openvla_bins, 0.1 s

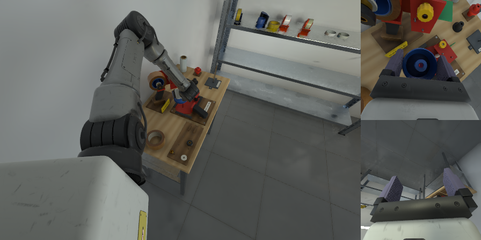R 447 380 175, 6 50 87, -97 23 -7, 94. L 0 -164 876, -25 -18 95, 94 -28 19, 73. Base. Head 86 54. Camera 786, 0 -58 -81

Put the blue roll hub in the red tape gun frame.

128 128 128 128 128 128 255 131 126 132 128 126 125 171 128 128 128 128 128
